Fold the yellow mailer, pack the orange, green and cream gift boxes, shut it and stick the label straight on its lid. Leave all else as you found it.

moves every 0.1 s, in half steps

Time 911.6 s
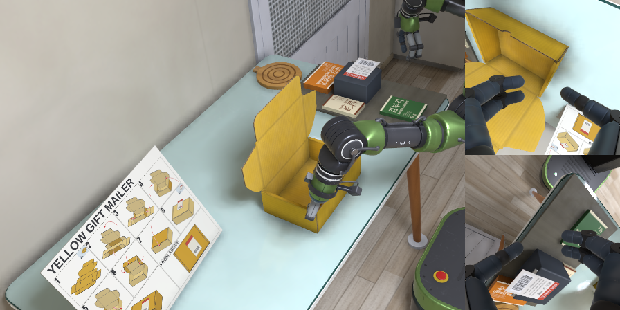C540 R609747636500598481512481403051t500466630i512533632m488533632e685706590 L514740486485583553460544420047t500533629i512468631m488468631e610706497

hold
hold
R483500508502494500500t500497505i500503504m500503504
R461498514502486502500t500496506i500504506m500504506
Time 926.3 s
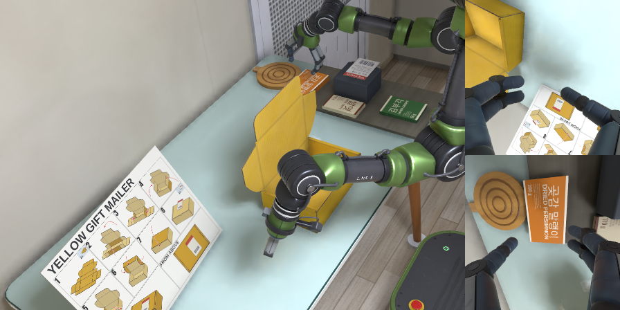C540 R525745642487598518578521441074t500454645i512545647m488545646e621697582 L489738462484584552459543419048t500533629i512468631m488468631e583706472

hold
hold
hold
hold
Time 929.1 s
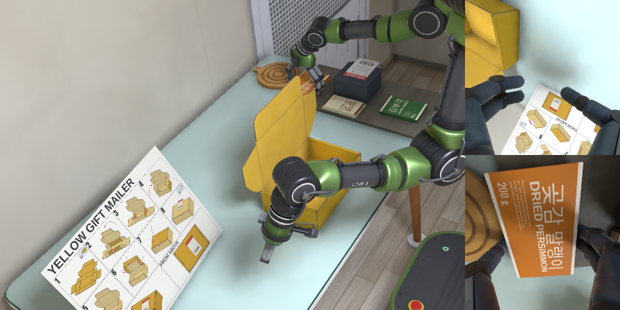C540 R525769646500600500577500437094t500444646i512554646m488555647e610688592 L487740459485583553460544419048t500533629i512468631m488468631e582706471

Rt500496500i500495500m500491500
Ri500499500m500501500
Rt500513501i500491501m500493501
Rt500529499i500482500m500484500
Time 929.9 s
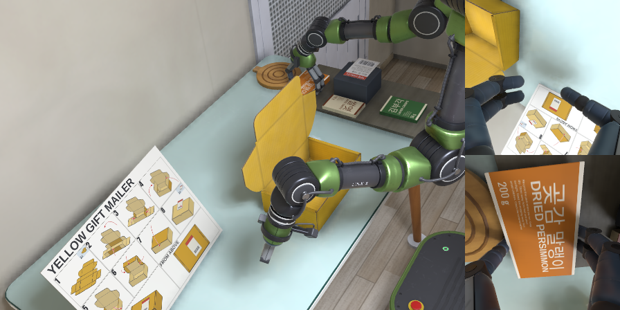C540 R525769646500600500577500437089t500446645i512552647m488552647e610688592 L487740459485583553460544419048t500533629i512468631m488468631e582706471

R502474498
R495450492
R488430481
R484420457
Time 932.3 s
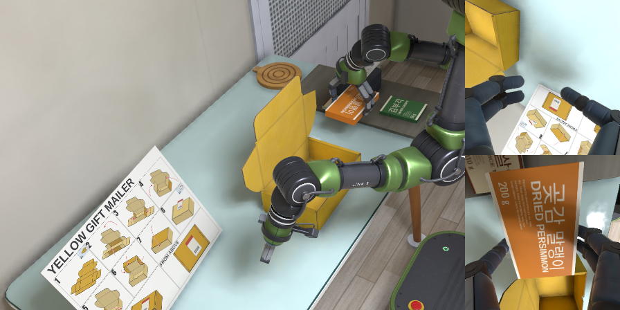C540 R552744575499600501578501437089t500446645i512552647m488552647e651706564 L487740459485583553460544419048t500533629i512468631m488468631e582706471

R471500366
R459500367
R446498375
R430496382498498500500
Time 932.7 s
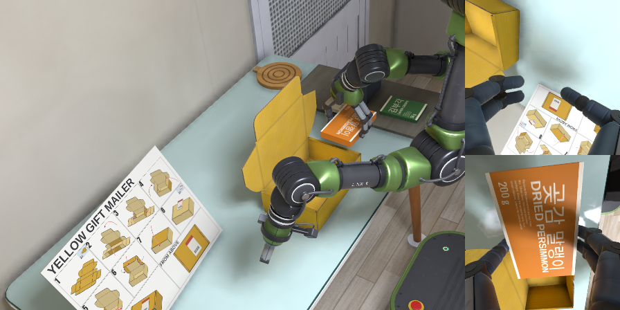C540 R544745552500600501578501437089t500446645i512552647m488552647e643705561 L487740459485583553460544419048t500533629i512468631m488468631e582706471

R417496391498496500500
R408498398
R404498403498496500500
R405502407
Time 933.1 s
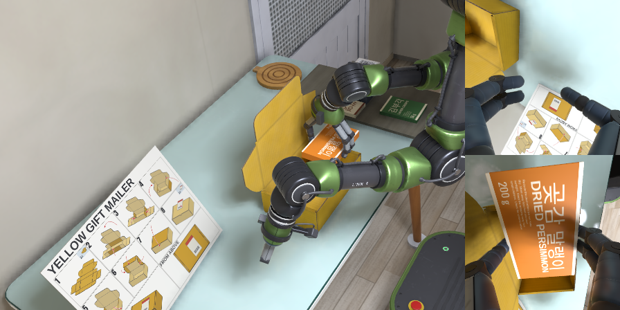C540 R528745534501600500579500439089t500446645i512552647m488552647e625700553 L487740459485583553460544419048t500533629i512468631m488468631e582706471

R416524418500496500500
R431554432
R458590460
R482612482
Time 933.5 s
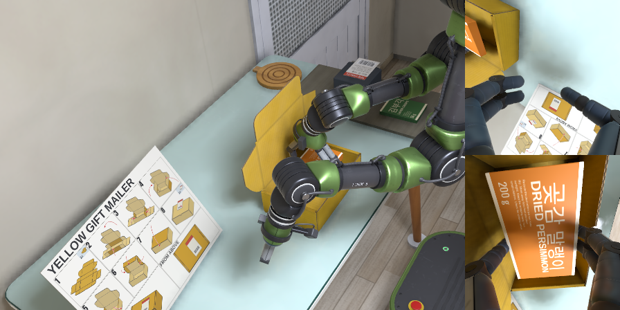C540 R517753524501600501580499440089t500446645i512552647m488552647e611692545 L487740459485583553460544419048t500533629i512468631m488468631e582706471

R498604498
R504580502
R504552502
R504534502
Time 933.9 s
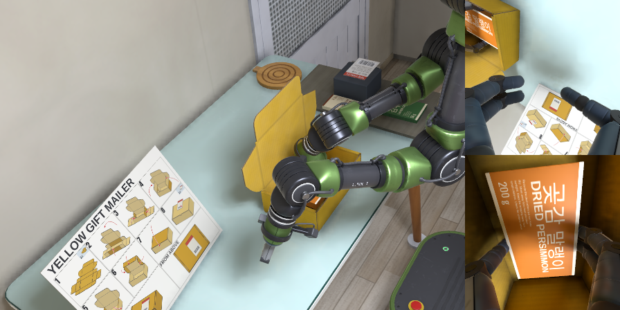C540 R517769523501600500580500440089t500446645i512552647m488552647e608689544 L487740459485583553460544419048t500533629i512468631m488468631e582706471

R502520502
R502510502t500525498i500479499m500480499
R502504502t500509500i500493500m500493500
Rt500499500i500501500m500501500
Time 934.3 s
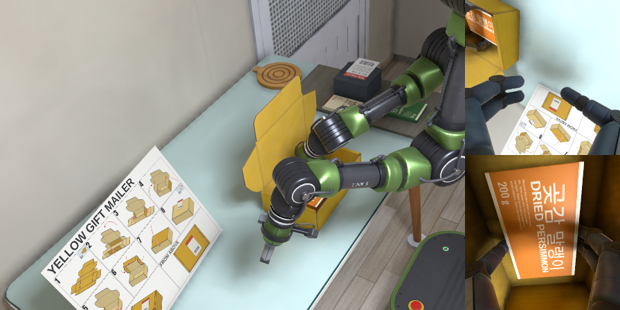C540 R517772523501600500580500440090t500446645i512553646m488553647e607689543 L487740459485583553460544420048t500533629i512468631m488468631e582706471

Rt500498500i500502500m500502500
Rt500497500i500503500m500503500
Rt500496500i500504500m500504500
Rt500493500i500507500m500507500
Rt500495500m500505500
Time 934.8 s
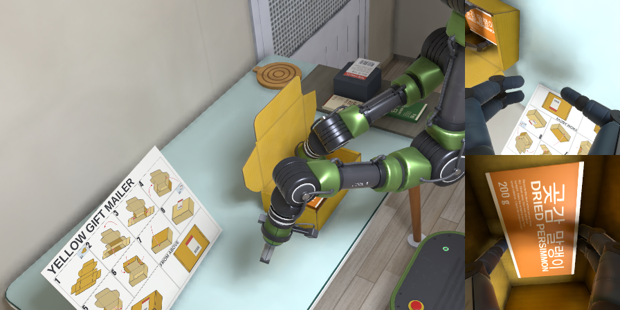C540 R516771523501600500580500440103t500439645i512559647m488559647e607689543 L487740459485583553460544420048t500533629i512468631m488468631e582706471

hold
Ri500501500
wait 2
R502480502
R502454502500498502500
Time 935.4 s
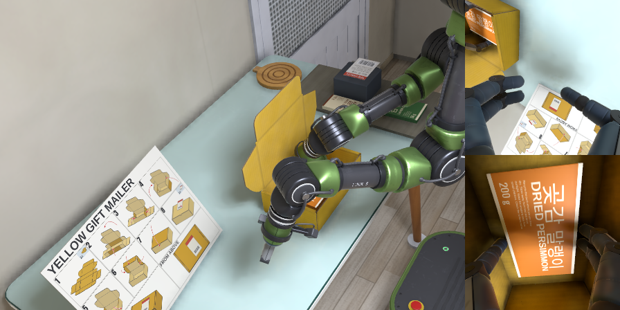C540 R516770523501600500580500440106t500438645i512561647m488560647e607689543 L487740459485583553460544420048t500533629i512468631m488468631e582706471

R500408502
R507374505500502500500
R527368526500514500500
R555390551500530498500
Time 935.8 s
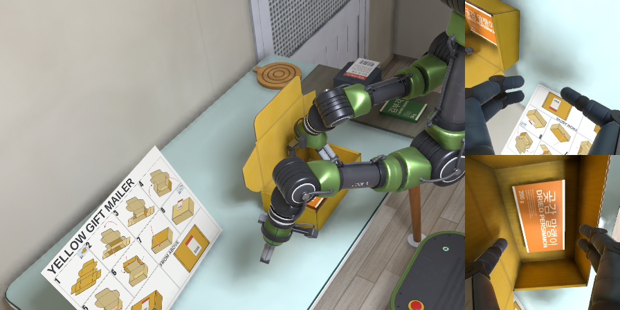C540 R518750526499600500578501437106t500438645i512561647m488560647e612692546 L487740459485583553460544420048t500533629i512468631m488468631e582706471

R586434580500546498500
R608468600500558498500
R619492611500566500500
R624498617500570500500
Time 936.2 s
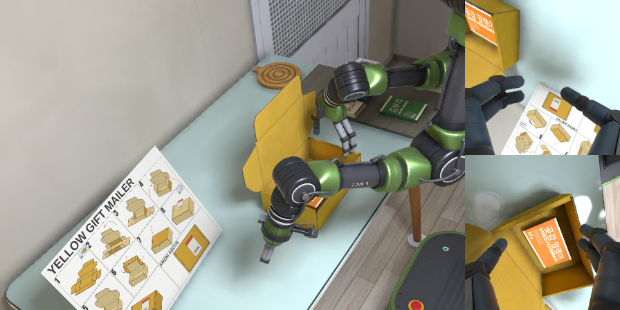C540 R535744542499600499553500415106t500438645i512561647m488560647e625700553 L487740459485583553460544420048t500533629i512468631m488468631e582706471

R626502615500570502500
R626504615501570506500
R627506612501570510500
R627508612501570512500i500501500m500501499
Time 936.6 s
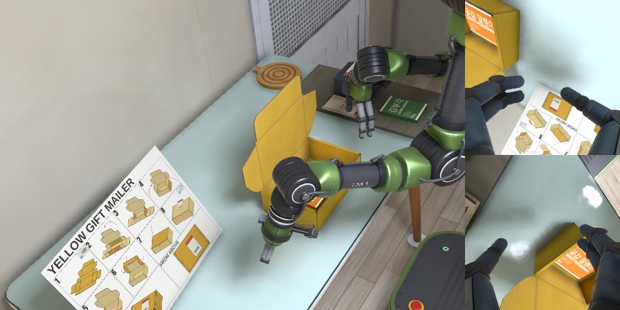C540 R556745562494600500515501401106t500438645i512561647m488560647e643705561 L487740459485583553460544420048t500533629i512468631m488468631e582706471

R629508612501570512500
R629508612501570514500m500501500
R629508612503570514500
R629508610503570514500
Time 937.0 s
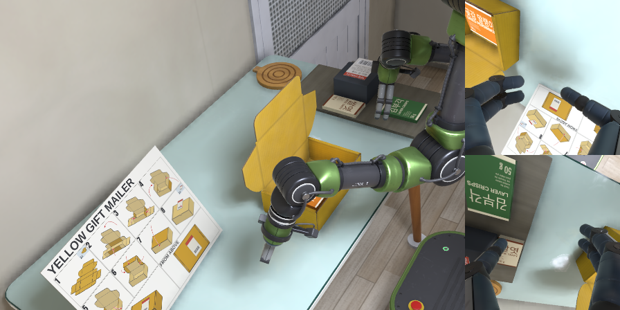C540 R577746581486599504474500403107t500438645i512562647m488562647e663706564 L487740459485583553460544420048t500533629i512468631m488468631e582706471

R629508610501570514500
R623508605501566512500
R587506574503548508500
R546504538502526504500
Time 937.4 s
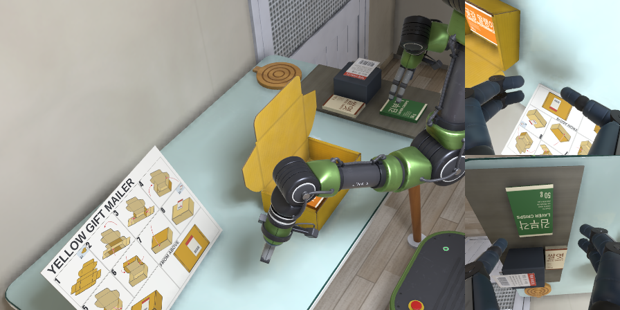C540 R595747597482598509443497418107t500438645i512562647m488561647e679704560 L487740459485583553460544420048t500533629i512468631m488468631e582706471

R515502513
hold
hold
hold
hold
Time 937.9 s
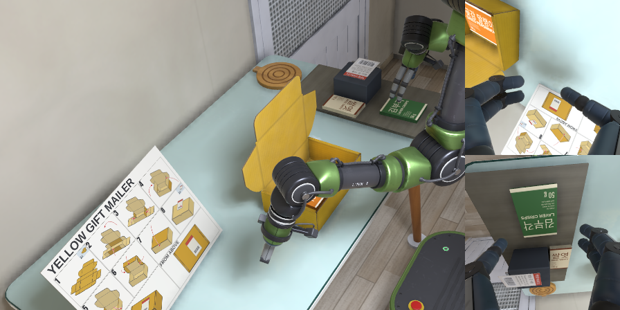C540 R596747598482598510442497419107t500438645i512562647m488561647e680704559 L487740459485583553460544419048t500533629i512468631m488468631e582706471

R502500500
R500502500
hold
hold
hold
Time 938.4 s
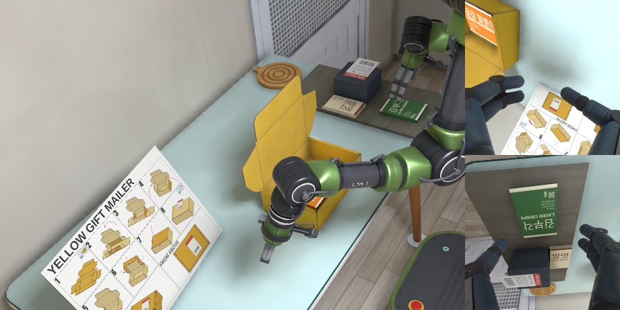C540 R596748598482598510442498419107t500438645i512562647m488561647e679704559 L487740459485583553460544419048t500533629i512468631m488468631e582706471

R503524506495500490500
R503550512488498481500
R504572516485498471500
R504576516485498471500
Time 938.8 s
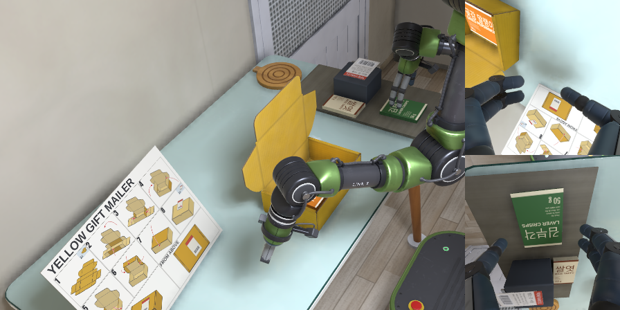C540 R596756599493600504442499418107t500438645i512562647m488561647e674705559 L487740459485583553460544419048t500533629i512468631m488468631e582706471

R503572510490500479500
R503564506
R502554502
R504544500t500505500i500496500m500496500
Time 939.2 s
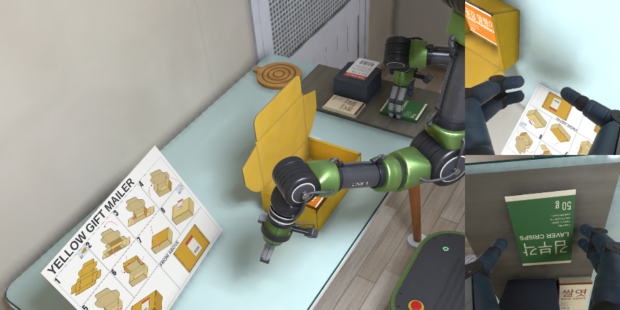C540 R597767600500600500442500419107t500438645i512562647m488561647e669706561 L487740459485583553460544419048t500533629i512468631m488468631e582706471

R502528500t500513500i500488500m500489500
Rt500513500i500488500m500489500
Rt500512500i500488500m500488500
R504504502500500500500t500501500i500494500m500489500
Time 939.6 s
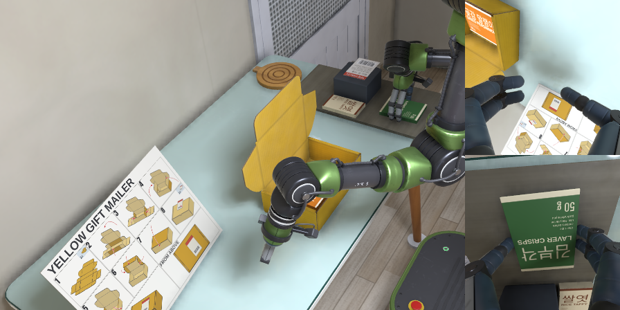C540 R596769600500600500442500418087t500450645i512554646m488554646e669706561 L487740459485583553460544420048t500533629i512468631m488468631e582706471

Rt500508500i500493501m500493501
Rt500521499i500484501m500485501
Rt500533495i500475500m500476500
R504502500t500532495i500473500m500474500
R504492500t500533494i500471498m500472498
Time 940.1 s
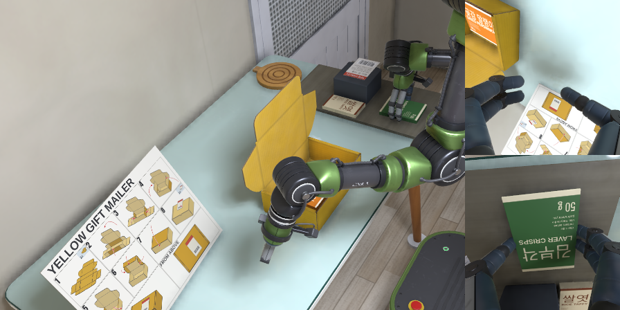C540 R596769600500600500442499418083t500454645i512553646m488553646e669706561 L487740459485583553460544420048t500533629i512468631m488468631e582706471

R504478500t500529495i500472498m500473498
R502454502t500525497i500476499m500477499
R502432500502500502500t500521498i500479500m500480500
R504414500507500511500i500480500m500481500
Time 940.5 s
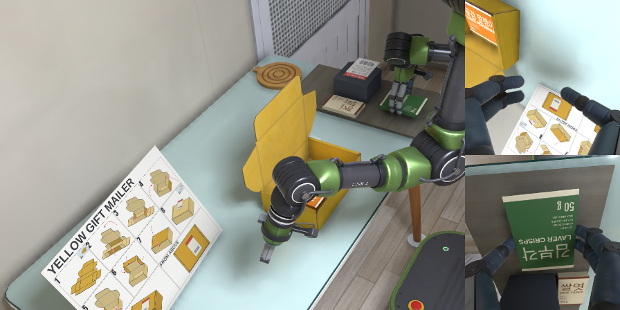C540 R597761600499600500442500419083t500453645i512553646m488553646e669706560 L487740459485583553460544419048t500533629i512468631m488468631e582706471

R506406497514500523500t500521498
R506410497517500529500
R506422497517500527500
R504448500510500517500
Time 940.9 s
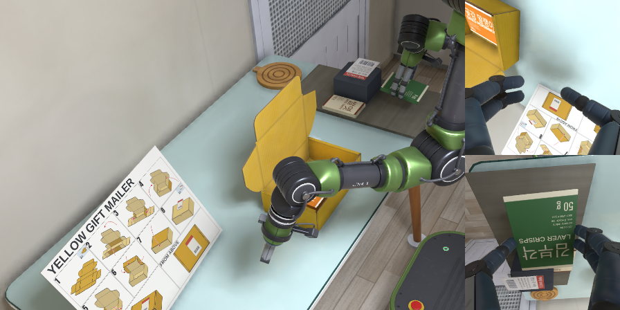C540 R597747600484598510442499418083t500453645i512553646m488553646e677704559 L487740459485583553460544420048t500533629i512468631m488468631e582706471

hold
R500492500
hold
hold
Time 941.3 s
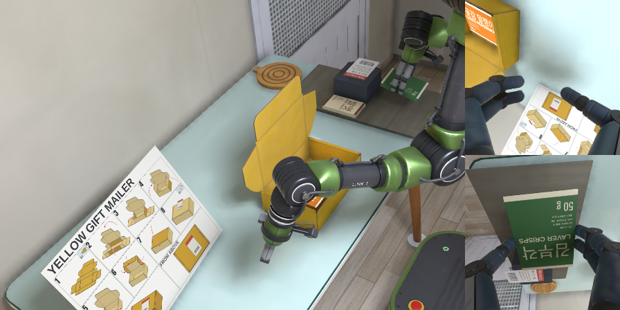C540 R597745600482598510442498418083t500453645i512553646m488553646e679704558 L487740459485583553460544419048t500533629i512468631m488468631e582706471

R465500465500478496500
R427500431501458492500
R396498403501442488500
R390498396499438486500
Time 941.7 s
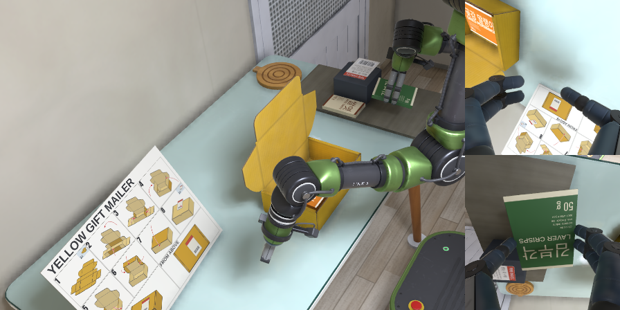C540 R585745589485599508463501407083t500453645i512553646m488553646e673705562 L487740459485583553460544419048t500533629i512468631m488468631e582706471

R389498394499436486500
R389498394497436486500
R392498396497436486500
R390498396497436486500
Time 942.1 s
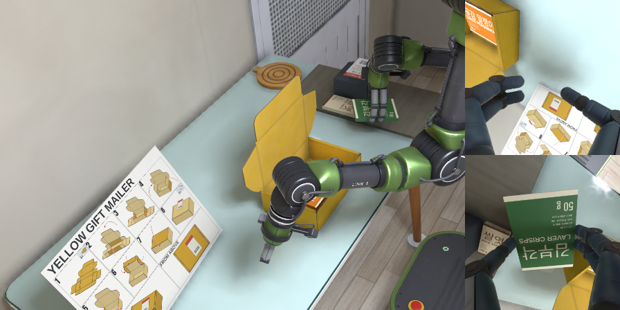C540 R566745571493600502500502400083t500453645i512553646m488553646e656706564 L487740459485583553460544419048t500533629i512468631m488468631e582706471

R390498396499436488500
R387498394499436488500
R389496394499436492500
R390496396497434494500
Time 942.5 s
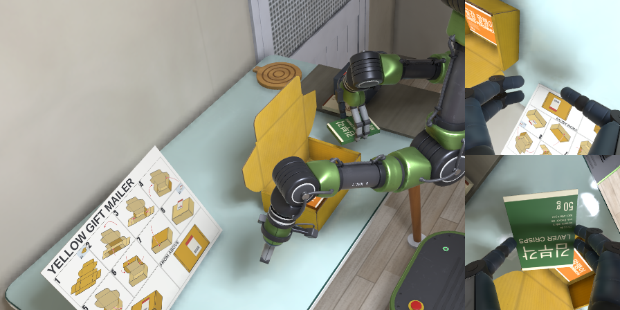C540 R549745555499600501532501405083t500453645i512553646m488553646e638704559 L487740459485583553460544419048t500533629i512468631m488468631e582706471

R390498396498434498500
R390500398498436500500
R390504398498436500500
R396516403498440502500
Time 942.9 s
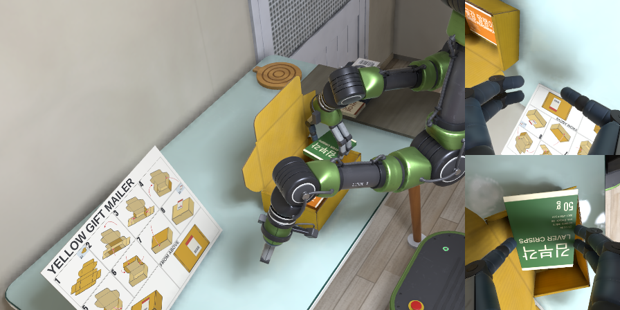C540 R527745535501600501569500428083t500453645i512553646m488553646e622698551 L487740459485583553460544419048t500533629i512468631m488468631e582706471

R423556427498454502500
R456596456498472502500
R482602482
R498582496
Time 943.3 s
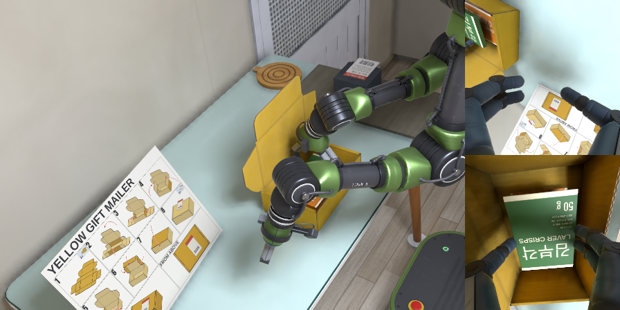C540 R519758527501600501580499440083t500453645i512553646m488553646e613693547 L487740459485583553460544419048t500533629i512468631m488468631e582706471

R502554500
R504538502
R502522502
R502512502t500516499i500486500m500486500
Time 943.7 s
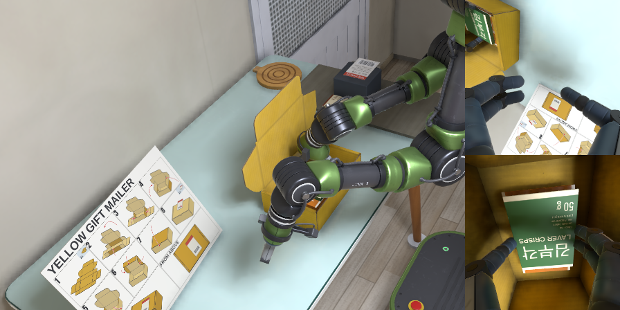C540 R519766527500600500580500440083t500453645i512553646m488553646e612693546 L487740459485583553460544420048t500533629i512468631m488468631e582706471

Rt500505500i500495500m500495500
Rt500499500i500501500m500501500
Rt500498500i500502500m500502500
Rt500497500i500503500m500503500
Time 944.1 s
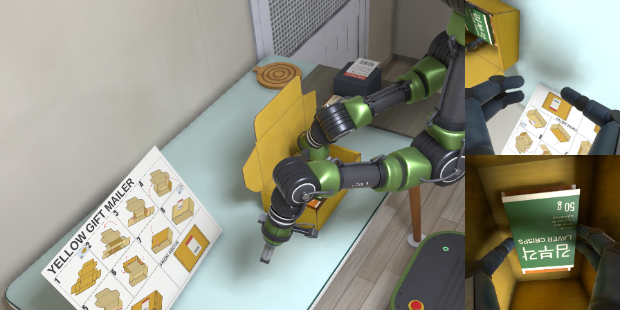C540 R519766527500600500580500440088t500450645i512555646m488556646e612693546 L487740459485583553460544420048t500533629i512468631m488468631e582706471

Rt500496500i500503500m500503500
Rt500487500i500508500m500508500
R502498500t500490500i500506500m500506500
Rt500494500i500502500m500502500
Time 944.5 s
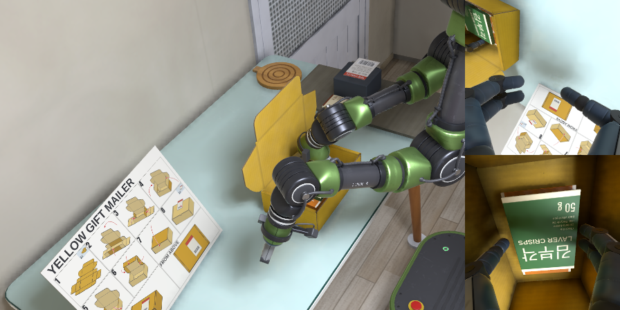C540 R519767527500600500580500440105t500440645i512562646m488562646e612693546 L487740459485583553460544420048t500533629i512468631m488468631e582706471

Ri500497500m500497500
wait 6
R502496500
hold
hold
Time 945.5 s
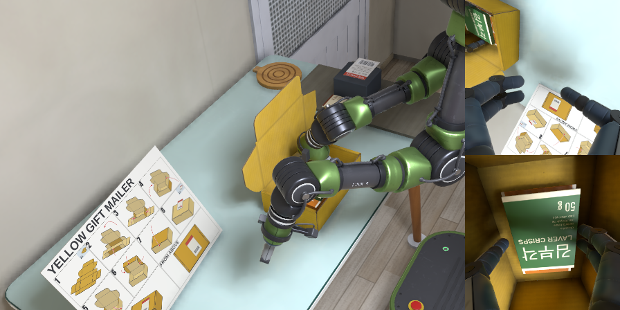C540 R519766527500600500580500440102t500440645i512559646m488559646e612693546 L487740459485583553460544420048t500533629i512468631m488468631e582706471

hold
R504480502
R504454502
R504410504
R513380509t500498500i500502500m500502500
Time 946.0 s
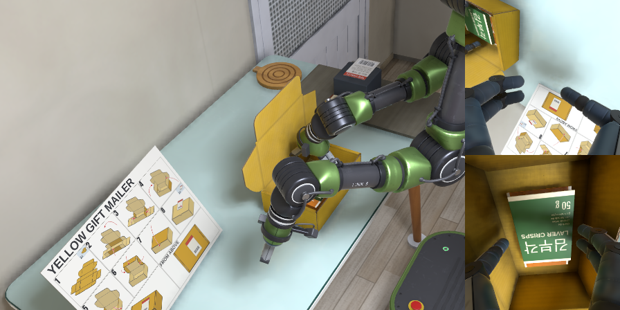C540 R519760527500600500580500440102t500440645i512559646m488559646e614694547 L487740459485583553460544420048t500533629i512468631m488468631e582706471

R544390538
R579424571t500497500i500503500m500503500
R610466598t500497500i500503500m500503500
R619486611
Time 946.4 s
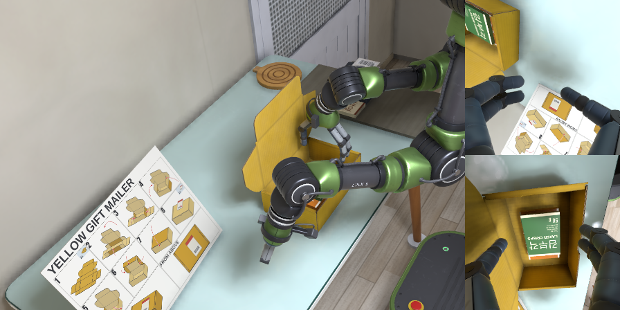C540 R529745536500600500580500440107t500437645i512561646m488562646e625700553 L487740459485583553460544420048t500533629i512468631m488468631e582706471

R616498619t500496500i500504500m500504500
R607500626
R585500636502502498500t500496500i500504500m500504500
R568500648
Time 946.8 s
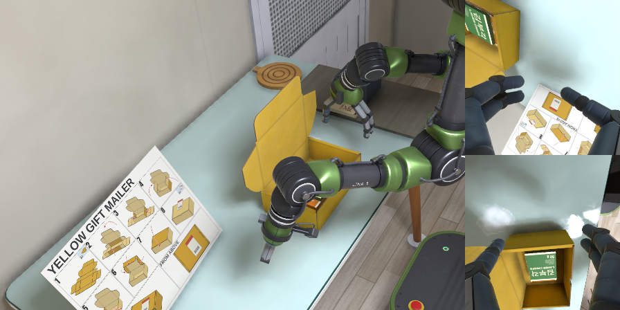C540 R547744558500600500580500440116t500433645i512565646m488566646e645706562 L487740459485583553460544420048t500533629i512468631m488468631e582706471

R557500655500502500500t500496500i500504500m500504500
R549500658500502500500
R533504658t500496500i500504500m500504500
R513508659
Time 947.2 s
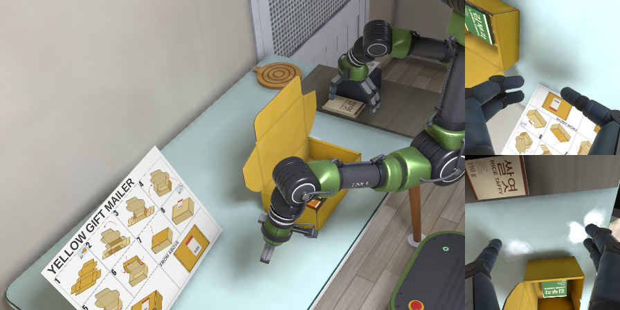C540 R555745584500600499579499439124t500429645i512570646m488570646e653706564 L487740459485583553460544420048t500533629i512468631m488468631e582706471

R493512659t500496500i500504500m500504500
R480512653
R484510608
R491504557
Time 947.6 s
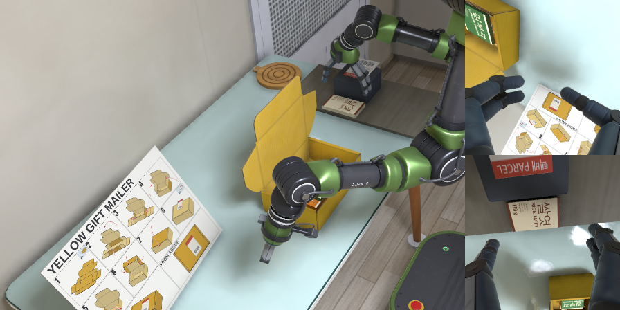C540 R553747610500600499579499439126t500425645i512574646m488574646e646706568 L487740459485583553460544419048t500533629i512468631m488468631e582706471

Rt500500501
R502498502
hold
hold
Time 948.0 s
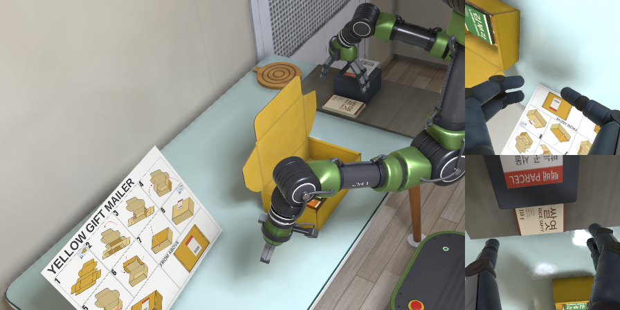C540 R553747612500600500579500439126t500425646i512574646m488574646e645705569 L487740459485583553460544420048t500533629i512468631m488468631e582706471

hold
R500500500
R500500498
R500500498
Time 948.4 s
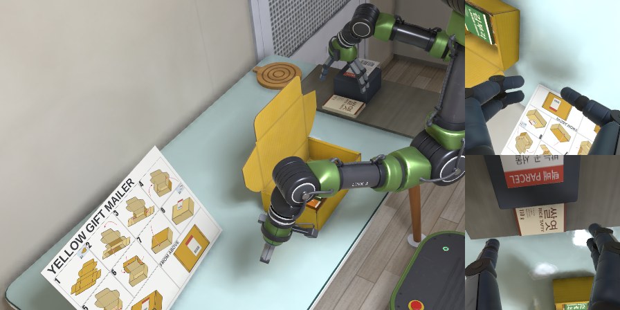C540 R552747612500600500579500439126t500425646i512574646m488574646e645705569 L487740459485583553460544419048t500533629i512468631m488468631e582706471

hold
hold
hold
R500526504496500502500
R501554506494500505500
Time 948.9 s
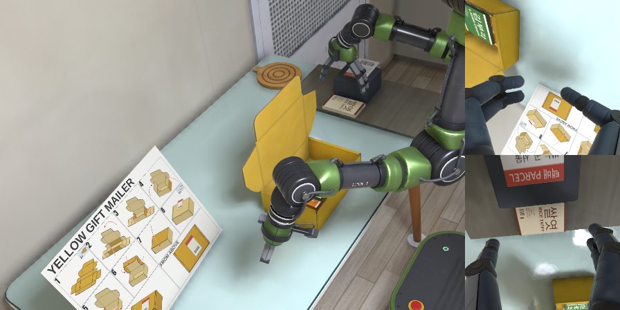C540 R552748612500600500579500439126t500425646i512574646m488574646e645705569 L487740459485583553460544420048t500533629i512468631m488468631e582706471

R501576508493500507500
R501580508493500509500
R500574504495500507500
R502566502
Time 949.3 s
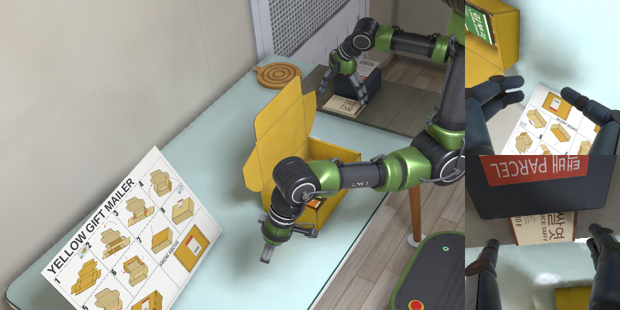C540 R552761613496600495579500439126t500425646i512574646m488574646e646706569 L487740459485583553460544419048t500533629i512468631m488468631e582706471

R502554500
R502544500t500504500i500495501m500495501
R502528500t500512500i500487501m500487501
Ri500487500m500487500
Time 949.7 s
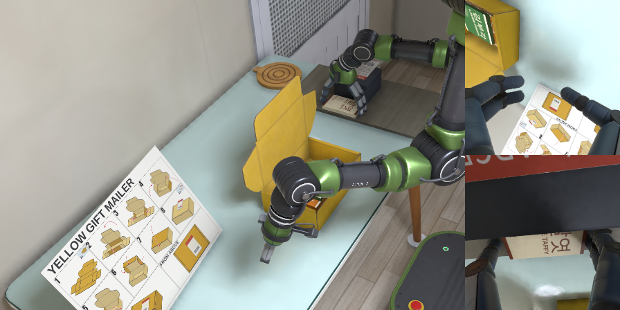C540 R551769613496600495579500439126t500427646i512572647m488572647e646706569 L487740459485583553460544419048t500533629i512468631m488468631e582706471

Rt500510499i500499500m500499500
Rt500508504i500491504m500494503
Rt500520506i500481506m500482505
R502500500t500529505i500470505m500469505
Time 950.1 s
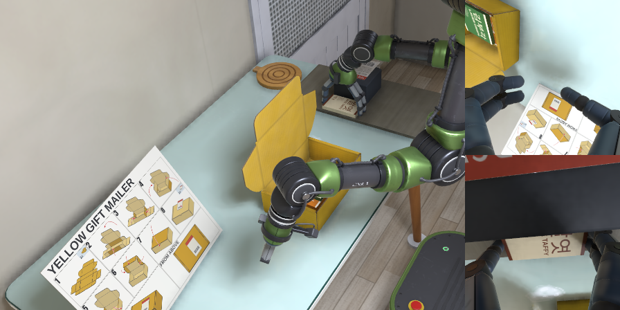C540 R551770613496600495579500439117t500435647i512569647m488568647e646705569 L487740459485583553460544420048t500533629i512468631m488468631e582706471

R504492500t500529503
R502478500t500530502m500470503
R502454502t500531502
R502432502
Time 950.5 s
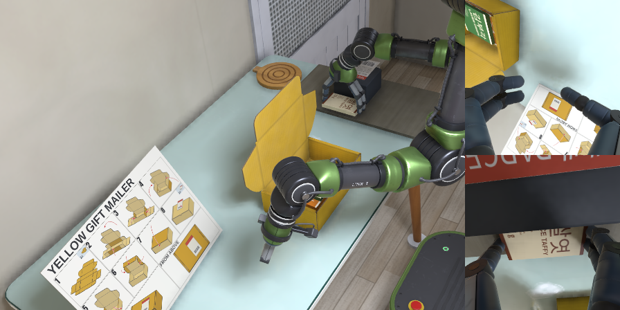C540 R552767613496600495579500439114t500435647i512567647m488567647e646706569 L487740459485583553460544419048t500533629i512468631m488468631e582706471

R502412500
R502404500
R502408500
R502420500
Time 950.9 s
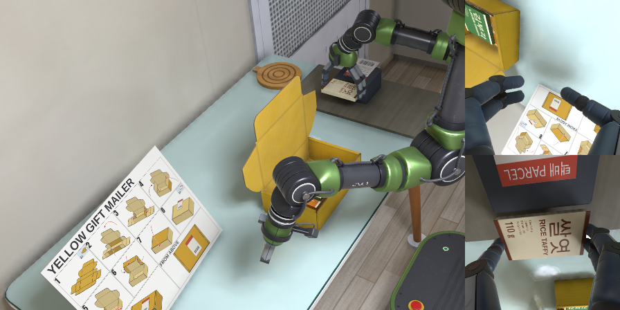C540 R552752613495600495579501439114t500436647i512567647m488567647e646706569 L487740459485583553460544420048t500533629i512468631m488468631e582706471

R502448500
hold
hold
R502496500
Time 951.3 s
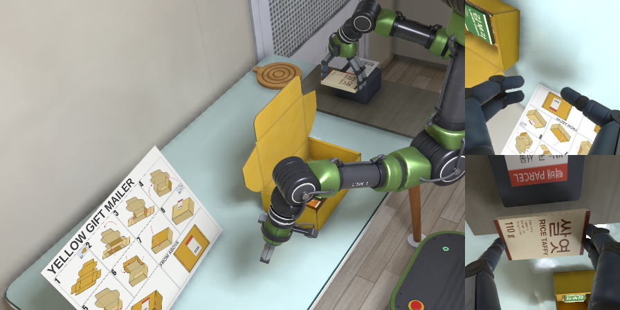C540 R552745613496600495579500439114t500436647i512567647m488567647e645705570 L487740459485583553460544420048t500533629i512468631m488468631e582706471

hold
R503498492500504500500
R511498449500520500500
R519496400500538500500
R523496361500550500500
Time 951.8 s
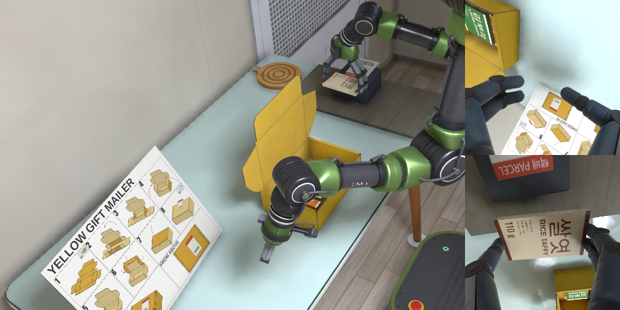C540 R553745606496600495573500432114t500436647i512567647m488567647e648706567 L487740459485583553460544419048t500533629i512468631m488468631e582706471

R518496348500556500500
R501498347500558500500
R482498349500560500500
R464498351498560500500
